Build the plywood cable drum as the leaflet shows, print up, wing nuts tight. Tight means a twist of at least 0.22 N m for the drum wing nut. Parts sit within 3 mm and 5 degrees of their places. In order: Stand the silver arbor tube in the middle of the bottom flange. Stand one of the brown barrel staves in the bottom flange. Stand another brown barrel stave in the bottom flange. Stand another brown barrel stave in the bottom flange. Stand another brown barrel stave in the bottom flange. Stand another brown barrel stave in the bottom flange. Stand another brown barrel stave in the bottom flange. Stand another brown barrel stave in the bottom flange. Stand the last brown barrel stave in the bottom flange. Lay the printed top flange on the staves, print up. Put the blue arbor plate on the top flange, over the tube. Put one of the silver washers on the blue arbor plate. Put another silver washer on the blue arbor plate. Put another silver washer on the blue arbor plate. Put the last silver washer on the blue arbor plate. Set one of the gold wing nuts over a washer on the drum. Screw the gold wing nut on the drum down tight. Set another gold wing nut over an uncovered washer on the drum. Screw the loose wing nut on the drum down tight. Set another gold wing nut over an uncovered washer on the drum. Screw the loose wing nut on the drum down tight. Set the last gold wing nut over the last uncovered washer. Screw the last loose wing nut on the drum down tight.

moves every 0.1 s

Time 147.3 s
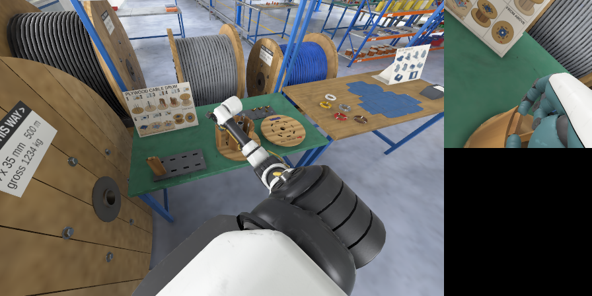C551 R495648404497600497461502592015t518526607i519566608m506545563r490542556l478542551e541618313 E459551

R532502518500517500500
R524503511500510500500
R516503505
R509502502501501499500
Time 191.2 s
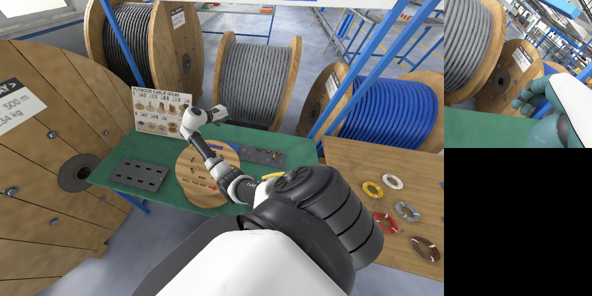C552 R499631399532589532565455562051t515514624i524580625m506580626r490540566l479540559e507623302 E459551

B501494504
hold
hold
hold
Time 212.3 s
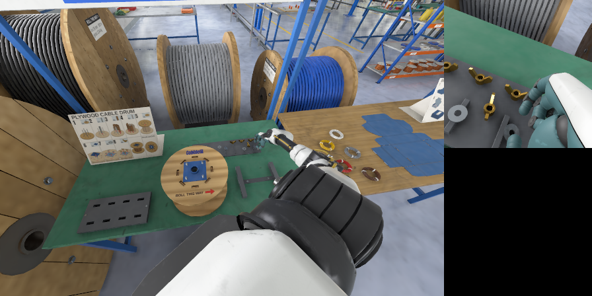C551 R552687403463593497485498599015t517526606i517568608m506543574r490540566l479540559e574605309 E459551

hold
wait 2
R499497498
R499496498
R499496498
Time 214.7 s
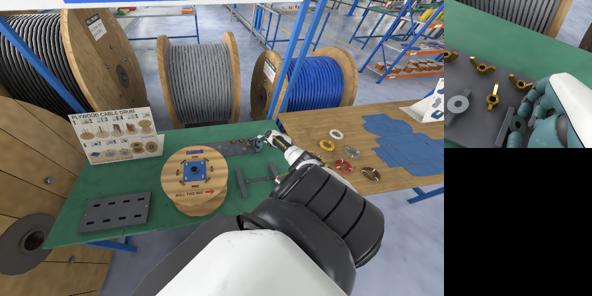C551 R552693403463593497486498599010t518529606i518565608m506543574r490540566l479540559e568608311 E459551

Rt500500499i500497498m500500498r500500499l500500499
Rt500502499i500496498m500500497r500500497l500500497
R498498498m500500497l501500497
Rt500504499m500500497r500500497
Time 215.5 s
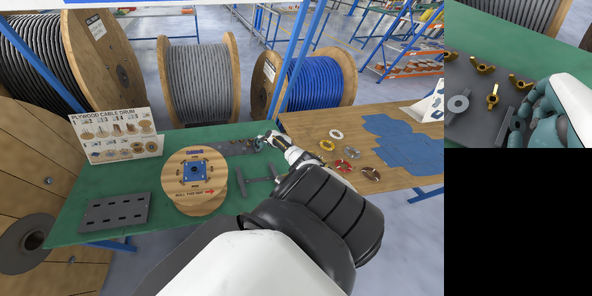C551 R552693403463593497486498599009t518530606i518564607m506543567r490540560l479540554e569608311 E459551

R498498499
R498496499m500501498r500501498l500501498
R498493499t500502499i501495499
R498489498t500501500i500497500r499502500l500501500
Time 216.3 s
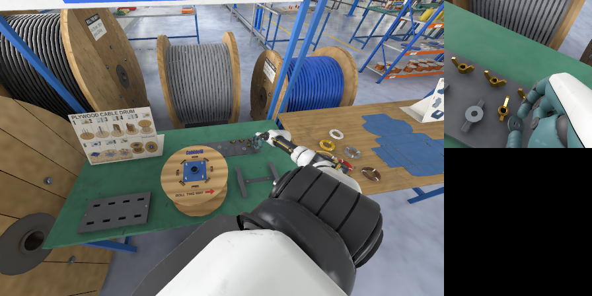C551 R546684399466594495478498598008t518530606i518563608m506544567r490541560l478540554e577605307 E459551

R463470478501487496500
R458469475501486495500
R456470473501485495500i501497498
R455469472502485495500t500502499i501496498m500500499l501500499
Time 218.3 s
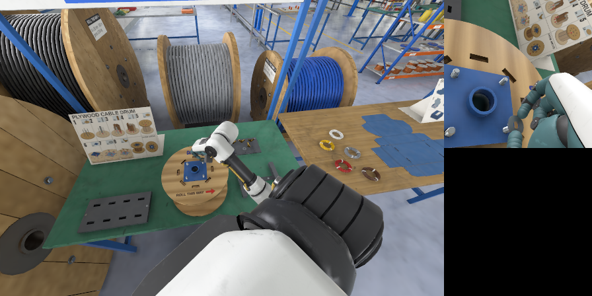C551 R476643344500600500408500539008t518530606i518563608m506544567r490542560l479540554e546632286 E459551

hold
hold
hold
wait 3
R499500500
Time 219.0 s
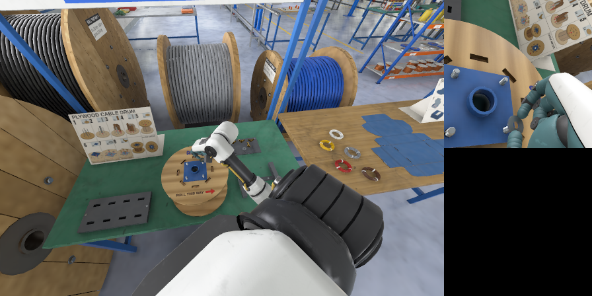C551 R476643344500600499408500539008t518530606i518563608m506544567r490542560l479540555e546632286 E459551

hold
R499499499
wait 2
R499501499
R499502500
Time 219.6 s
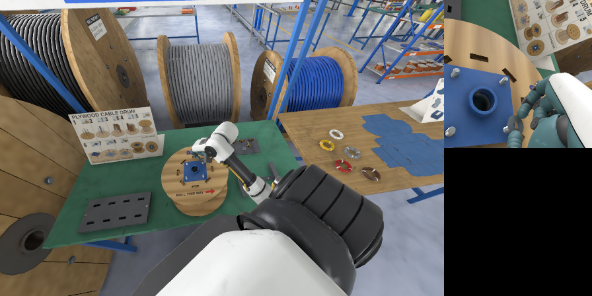C551 R476644344500600500408500539008t518530606i518563608m506544567r490542560l479540555e546632285 E459551

R499503500
R500503500
R500503499
R499502499
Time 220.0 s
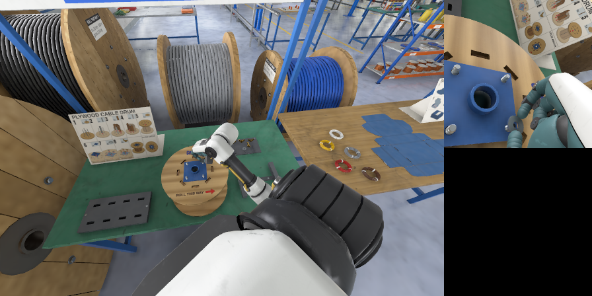C551 R476645345500600499408500539008t518530606i518563608m506544567r490542560l479540555e547632285 E459551

R498502499
R499503499
R499505499
R499506499
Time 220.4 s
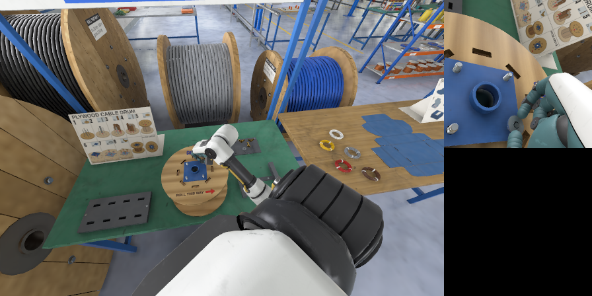C551 R476647344500600499408500539008t518530606i518563608m506544567r490542560l479540555e546633284 E459551

R499505499
R499504499
hold
hold
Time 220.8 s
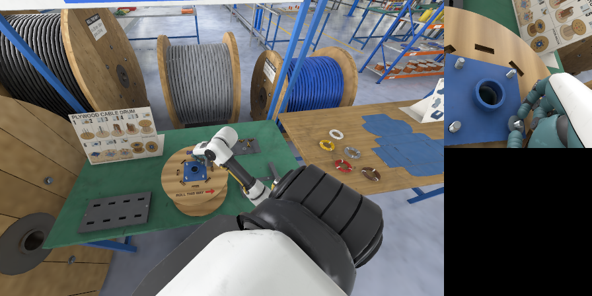C551 R476649344500600499408500539008t518530606i518563608m506544567r490542560l479540555e546633282 E459551

hold
Ri500498499
Rt499500500i500499500
Rt500498500i500502500
Rt500495501i500505500
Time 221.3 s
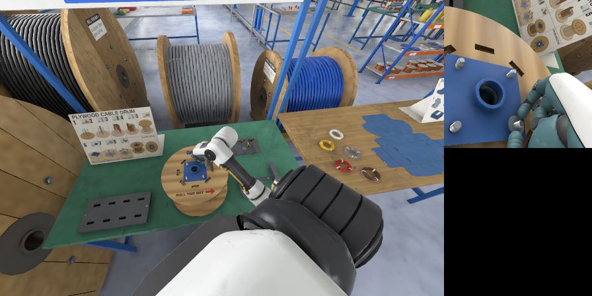C551 R476649344500600499408500539010t517529606i518564608m506544567r490542560l479540555e546633282 E459551

Rt500495501
Rt500498500m500500503r500500502l500500502
Ri500501499m500500505r500498503
Rm500500505r500498503
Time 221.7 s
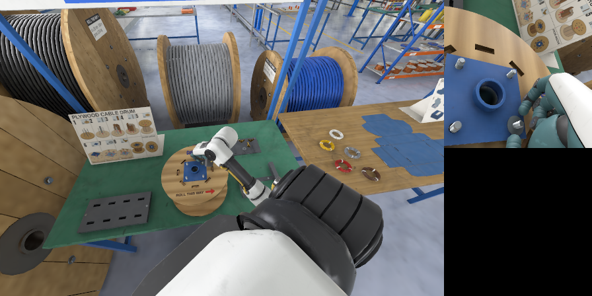C551 R476649344500600499408500539015t517526606i518568608m506544571r490541562l478540556e546633282 E459551

Rm500500504r500499503l500500502
hold
R499497500r500500502l500500502
R500493500m500500501
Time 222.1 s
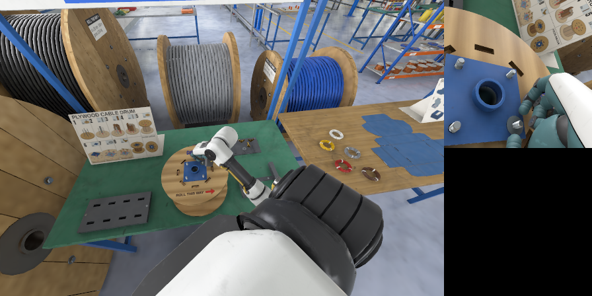C551 R476649345500600499408500539015t517526606i518568608m506544574r490540565l478540558e546633283 E459551

R503490503r500500501
R508487509501502500500l501499501
R516488518501504500500
R525492527500506500500
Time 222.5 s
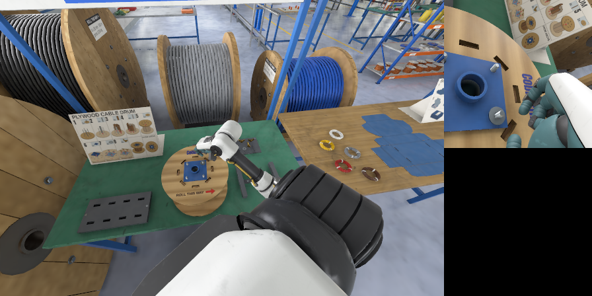C551 R481645350500600500409500542015t517526606i518568608m506544574r490540566l479539560e555629289 E459551

R534499535500508500500
R539506539500510501500
R540515538500510501500
R539522536501510500500
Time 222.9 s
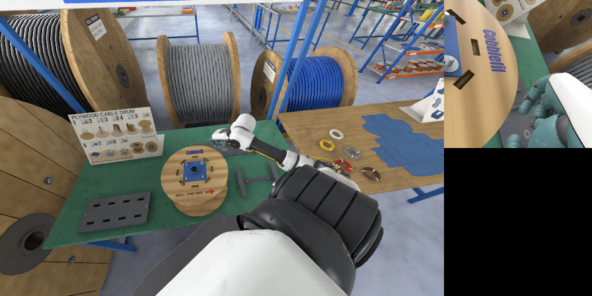C551 R497649366499600500416500554015t517526606i518568608m506544574r490540566l479539560e578608302 E459551

R537528535501510500500
R537533534501509500500
R536536532501509500500
R536537531501509500500
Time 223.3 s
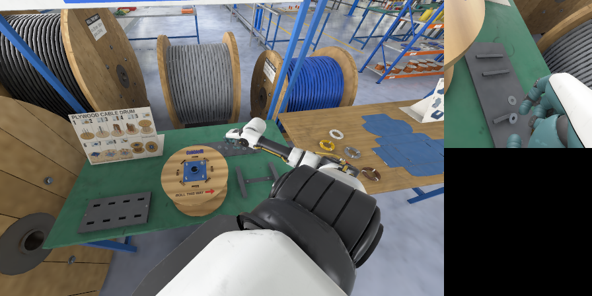C551 R513664380499600500424499565015t517526606i518568608m506544574r490540566l479539560e582603303 E459551

R536538531501509500500
R536538531501509500500
R533535528501509500500
R529531526501508500500
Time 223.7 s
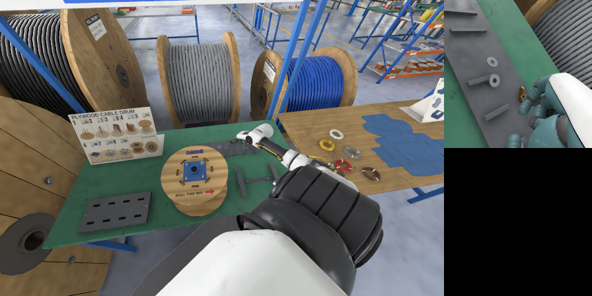C551 R528679393498600501433498575015t517526606i518568608m506544574r490540566l479539560e575609303 E459551

R522524520501506499500
R514516513501504499500
R507508507
hold
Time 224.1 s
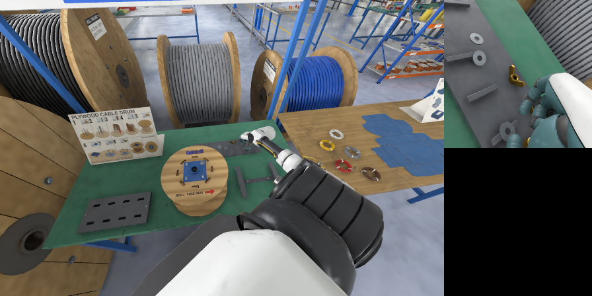C551 R534686399499600502437498578015t517526606i518568608m506544574r490540566l479539560e569612306 E459551

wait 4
R500498499
hold
hold
hold
R499500498
R499503498
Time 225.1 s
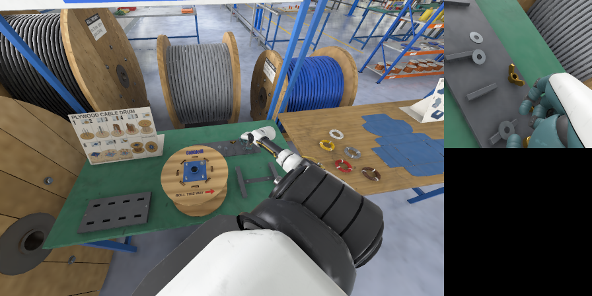C551 R534686399499600502437498578015t517526606i518568608m506544574r490540566l479539560e569612306 E459551

R499507498499501500500
R499509499
R499509499500500500500
R499508499
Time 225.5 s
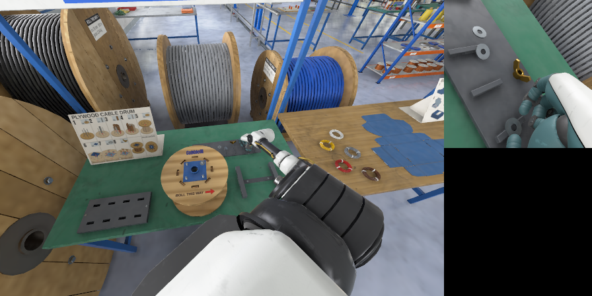C551 R534690399499600501438498578015t517526606i518568608m506544574r490540566l479539560e566614306 E459551

R499505499
hold
hold
R500500499t500499500
hold
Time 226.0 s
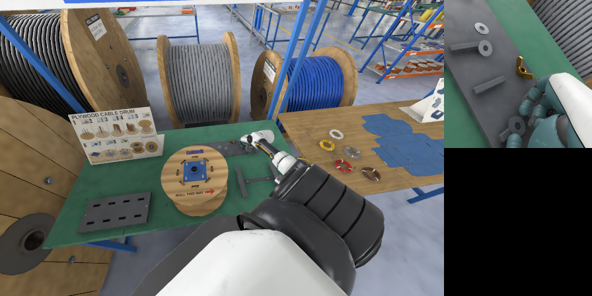C551 R534692399499600501437498578015t518526606i518568608m506544574r490540566l479539560e564615307 E459551

Rt500504501i500495500
hold
Ri500495500
Ri500495500
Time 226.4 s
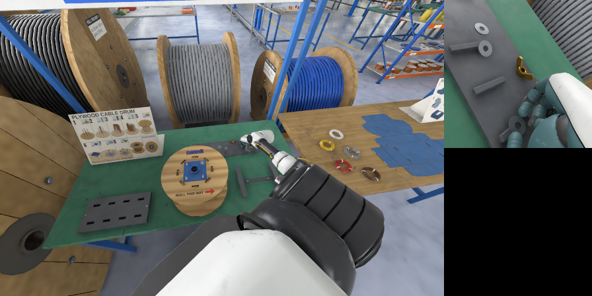C551 R534692399499600501437498578010t517529606i517566608m506544574r490540566l479539560e564615307 E459551

Rt500502500i501494499
R500500498t500499500i500498499
Rt500500499i500497498m500500499r500500499l500500499
Rt501502499i501496498m500500497r500500497l501500497
hold
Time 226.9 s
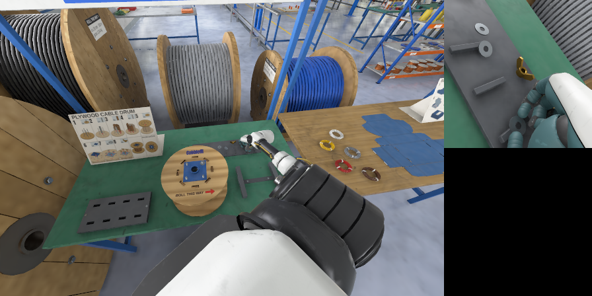C551 R534692399499600501437498578009t517529606i518564608m506544572r490540564l479539558e564615307 E459551

Ri501495498m500500497r500500497l501500497
Rt500502499m500500497r500500497l500500497
hold
Rm500500497r500500497l500501498
hold
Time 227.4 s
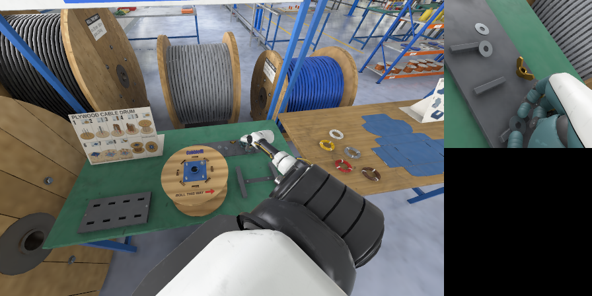C551 R534692399499600502437498578009t517530606i518564608m506544568r490540560l479540554e565615307 E459551

R500499499m500500497r500501498l500501498
R500497499
R500494499
R500490499m500501499r500501499l500501500
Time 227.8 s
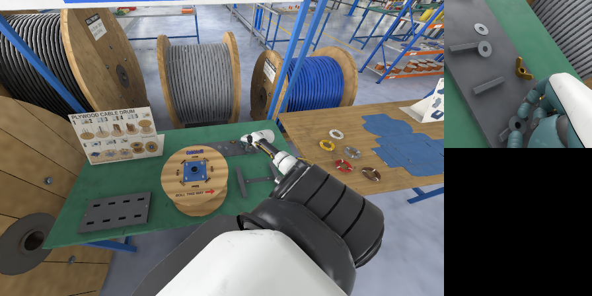C551 R534691398499600501437498578009t518530606i518564608m506544566r490541558l478540552e565614306 E459551

R496483496500498500500t500501500i500496499r500502499
R492478493500496500500i500497499m500500501r500501501l501500501
R485472487500493500500
R479468481500490500500t500501499m500499502l501499502
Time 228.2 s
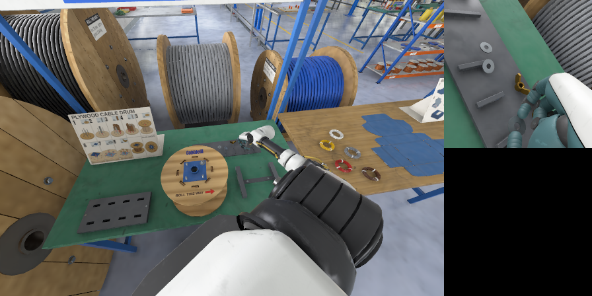C551 R530682395499600502432498573009t518530607i518563608m506544566r490542559l479541553e571611305 E459551

R473464475500486500500r500500501
R469463472499484500500
R466462470499483500500t500502499
R465461470499482500500
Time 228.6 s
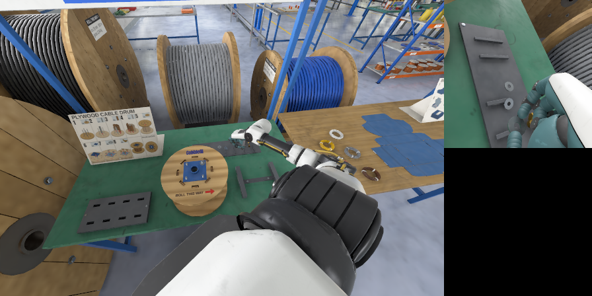C551 R517667383499600501417499556009t518530607i518563608m506544567r490542560l479540555e581603305 E459551

R466462469499482500500t500503498i501496498m500501499r500500499l500501499
R466463468499482500500
R466464467499482500500m500501498r500501498l500501498
R467466465499482500500
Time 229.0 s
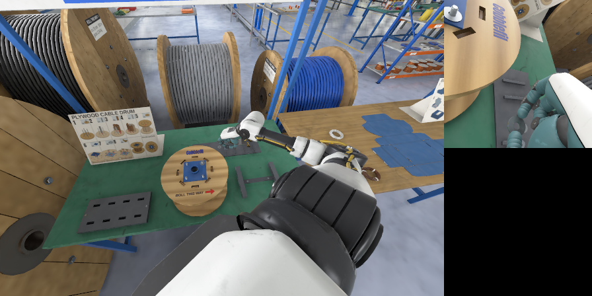C551 R503652370500600500405500532009t518530607i518563608m506545566r490542559l479541553e584595308 E459551

R467470462500481501500i500496499
R467475459500481501500
R468482456499481500500
R469488453499481499500
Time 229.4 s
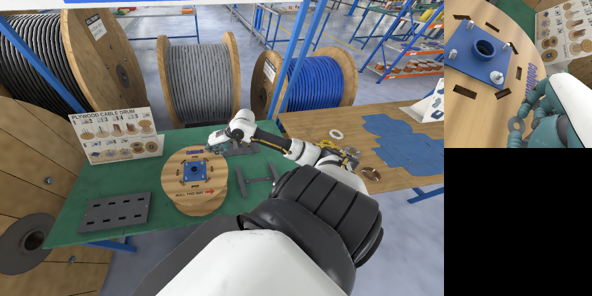C551 R490643352499600500400499505009t518530606i518563608m506545565r490543558l479541552e581599308 E459551

R469492451499480500500
R471496452499481500500
R476499457500483500500
R480501462500486499500
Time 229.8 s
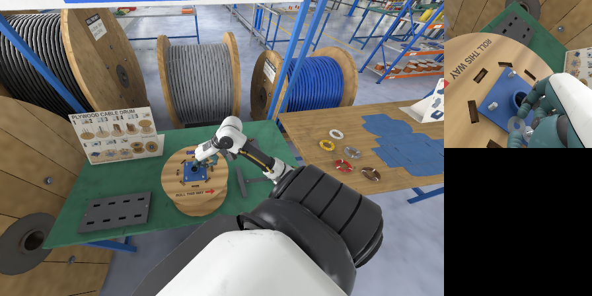C551 R480642333499600500402499479009t518530606i518563608m506545565r490543558l479541552e565619299 E459551

R486501473500490499500t500502499i501497499
R491501482499493500500t500501499m500499501r500499501l500499501
R496500492m500499502l500499502
R498500497r500499502
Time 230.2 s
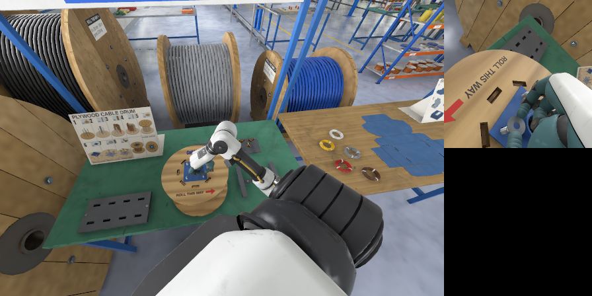C551 R477643327500600500404499471009t518530606i518563609m506544566r490542559l478540554e555627292 E459551

Rm500500502
hold
hold
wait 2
R499500500
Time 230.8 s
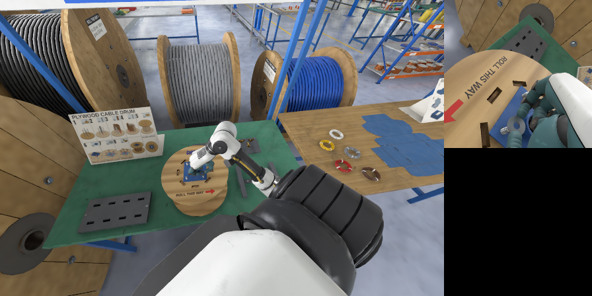C551 R477643327499600499404499471009t518530606i518563609m506544568r490541560l478540554e555628291 E459551

hold
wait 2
R499500499
R499502499
R499504499
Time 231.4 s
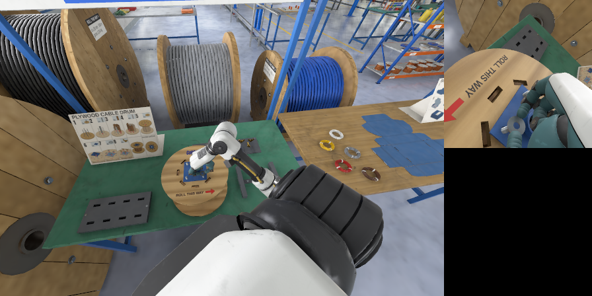C551 R477643327500600499404499471009t518530606i518563609m506544568r490541560l478540554e555628291 E459551

R500505498
R500504498
R500503499
hold
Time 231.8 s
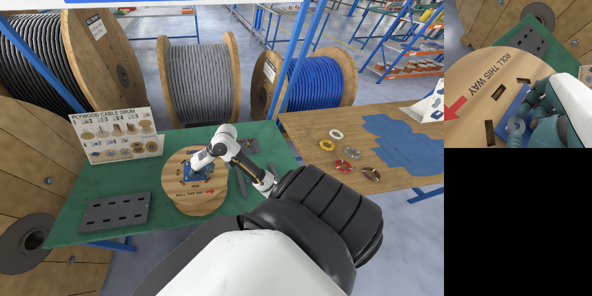C551 R477646327499600499404499471009t518530606i518563609m506544568r490541560l478540554e555628289 E459551

R499501499
R498502499
R499504499
R499505499
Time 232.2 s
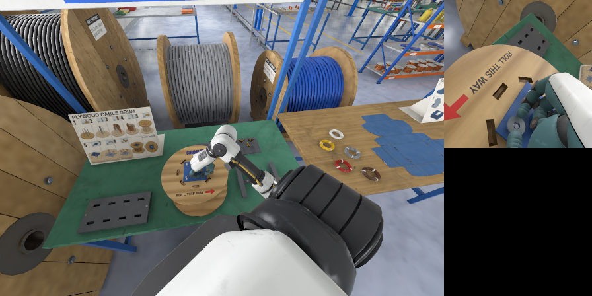C551 R477647326499600499404499471009t518530606i518563609m506544568r490541560l478540554e555629288 E459551

R499505500
R499505500
R499504499
hold
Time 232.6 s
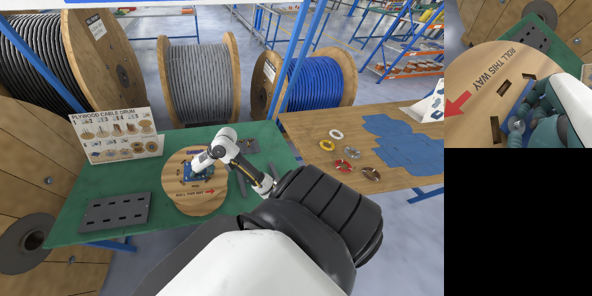C551 R478649326500600499404499471009t518530606i518563609m506544568r490541560l478540554e554629287 E459551

hold
hold
Ri500499499
Rt500500501i500499500
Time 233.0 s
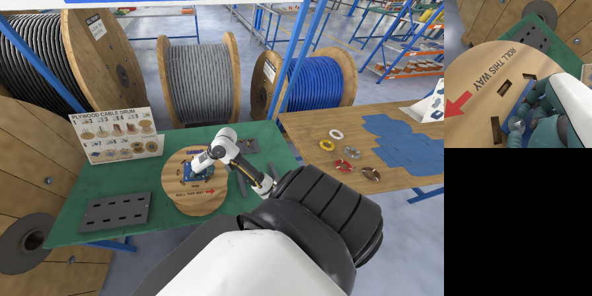C551 R478650326499600499404499471009t518530606i518563608m506544568r490541560l478540554e554629287 E459551

Rt500498500i500502500
Rt500495500i500504500
Rt499496500i499505500m500500501r500500501l500500501
Rm500500504r500499503l500500502
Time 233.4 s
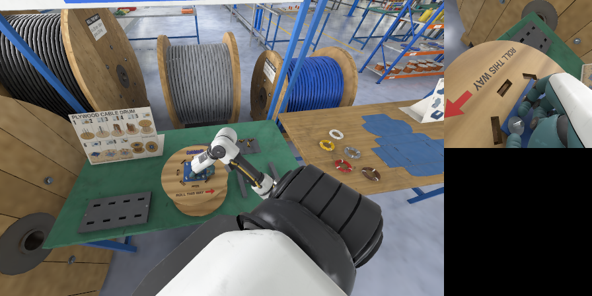C551 R478650326500600499404499471014t518526607i518567608m506544568r490541560l478540555e554629287 E459551

Rm500500505r500499504l500500503
Rl500500502
hold
Rl501499501
R499497500
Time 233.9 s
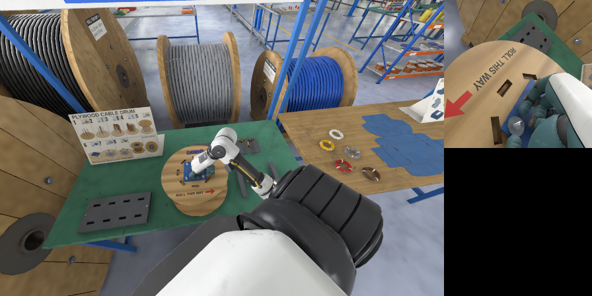C551 R478650326499600499404499471016t517526607i517568608m506544573r490540564l478540558e554629287 E459551

R499494500
R500490504500502500500i500500499r500500501l500500501
R501486510499504500500m500500501
R505484520498509500500l500500501
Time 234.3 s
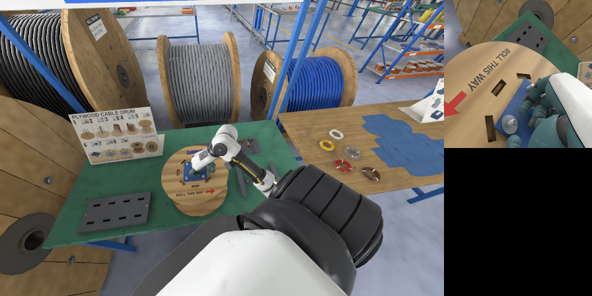C551 R478646329499600499404499474016t517525607i517568608m506544573r491540565l479539559e557627291 E459551

R510485531497514501500r500500501
R515490541497518502500
R518496548496522503500
R519502551496524504500
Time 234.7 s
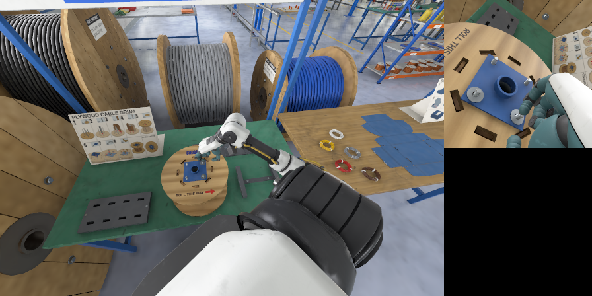C551 R484642345496600494400496499016t517525607i517568608m506544574r491540566l479539559e573611305 E459551

R520507552496524505500
R519514551497524505500
R519520549498524504500
R517528544498523504500
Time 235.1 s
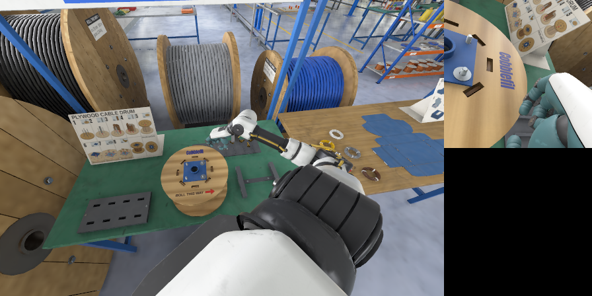C551 R492648366487599491406491533016t517525607i517568608m506544574r491540566l479539559e579602308 E459551

R516535541498522505500
R514540537499521505500
R513542536499521505500
R512544534500520504500
